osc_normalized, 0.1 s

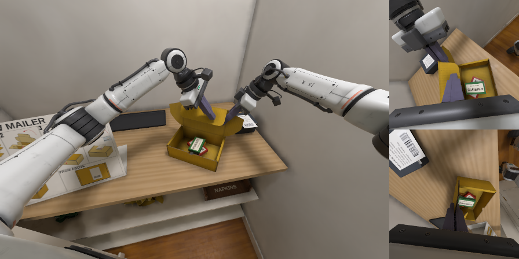R 629 4 1019, 6 49 -87, -99 13 0, 2. L 598 55 1058, 26 -46 -85, -93 11 -34, 0. Base. Head 14 41. Camera 151 20 1373, 73 18 -66, 24 -97 0

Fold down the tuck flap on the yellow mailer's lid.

[0.000, 0.000, 0.000, 0.000, 0.000, 0.000, 1.00, -0.015, 0.003, 0.011, 0.000, 0.000, 0.000, 0.99, 0.000, 0.000, 0.000, 0.000, 0.000]
